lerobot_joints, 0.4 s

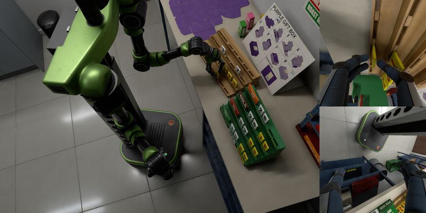R joints 42 -12 135 4 -110 -162, 279 -346 925, -17 46 -87, -52 71 48, 126, tips 0 -75 146, 12 74 147, -12 74 147. L joints 6 -12 129 -4 -69 -145, 480 229 925, 27 -27 -92, 83 56 7, 17, tips 0 18 145, 12 -17 146, -12 -16 147. Torso joints 634. Base. Camera 497 -622 2210, -22 41 -89, 97 19 -15
{"right_j1.pos": 41.8, "right_j2.pos": -12.1, "right_j3.pos": 134.6, "right_j4.pos": 3.6, "right_j5.pos": -109.9, "right_j6.pos": -161.8, "right_grip.pos": 100, "right_thumb_x.pos": 0.0, "right_thumb_y.pos": -74.9, "right_thumb_z.pos": 145.6, "right_index_x.pos": 11.5, "right_index_y.pos": 73.7, "right_index_z.pos": 146.7, "right_middle_x.pos": -11.5, "right_middle_y.pos": 73.7, "right_middle_z.pos": 146.7, "left_j1.pos": 6.1, "left_j2.pos": -11.7, "left_j3.pos": 129.3, "left_j4.pos": -4.3, "left_j5.pos": -69.1, "left_j6.pos": -145.1, "left_grip.pos": 14, "left_thumb_x.pos": 0.0, "left_thumb_y.pos": 17.8, "left_thumb_z.pos": 145.3, "left_index_x.pos": 11.5, "left_index_y.pos": -16.9, "left_index_z.pos": 146.5, "left_middle_x.pos": -11.5, "left_middle_y.pos": -16.4, "left_middle_z.pos": 146.7, "t1.pos": 633.8, "forward.pos": 0.0, "left.pos": 0.0, "turn_left.pos": 0.0}

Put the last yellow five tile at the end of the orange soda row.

{"right_j1.pos": 41.8, "right_j2.pos": -12.1, "right_j3.pos": 134.6, "right_j4.pos": 3.6, "right_j5.pos": -109.8, "right_j6.pos": -161.8, "right_grip.pos": 100, "right_thumb_x.pos": 0.0, "right_thumb_y.pos": -74.8, "right_thumb_z.pos": 145.6, "right_index_x.pos": 11.5, "right_index_y.pos": 73.6, "right_index_z.pos": 146.7, "right_middle_x.pos": -11.5, "right_middle_y.pos": 73.6, "right_middle_z.pos": 146.7, "left_j1.pos": 6.1, "left_j2.pos": -12.0, "left_j3.pos": 128.7, "left_j4.pos": -4.4, "left_j5.pos": -68.1, "left_j6.pos": -145.0, "left_grip.pos": 8, "left_thumb_x.pos": 0.0, "left_thumb_y.pos": 13.3, "left_thumb_z.pos": 145.3, "left_index_x.pos": 11.5, "left_index_y.pos": -12.4, "left_index_z.pos": 146.5, "left_middle_x.pos": -11.5, "left_middle_y.pos": -11.9, "left_middle_z.pos": 146.7, "t1.pos": 633.8, "forward.pos": 0.1, "left.pos": 0.0, "turn_left.pos": 0.0}
